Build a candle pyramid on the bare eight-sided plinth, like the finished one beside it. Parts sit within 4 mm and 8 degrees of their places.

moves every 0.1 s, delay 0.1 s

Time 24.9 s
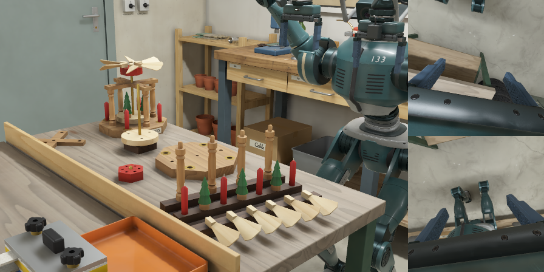C519 R575556641500600501429500571110e557516712 L617562583499600500571501429110e692522579

hold
R500498500 L500498500
R500492500e500492500 L500492500e500492500
R500485500e500484500 L500485500e500484500
R500479500e500479500 L500479500e500479500
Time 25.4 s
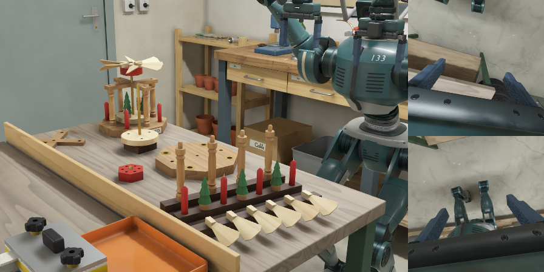C519 R575553641500600501429499571110e557514712 L617559583499600500571501429110e692521579

R500474500e501478499 L500474500e499478501
R500474500e501478499 L500474500e499478501
R500478500e500479500 L500478500e500479500
R500479500e500479500 L500479500e500479500
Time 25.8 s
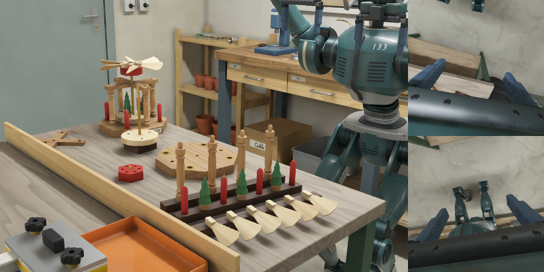C519 R575543641500600501429500571110e557505712 L617549583499600500571501429110e692512579

R500480500e500479500 L500480500e500479500
R500480500e500479500 L500480500e500479500
R500480500e500479500 L500480500e500479500
R500479500e500479500 L500480500e500480500
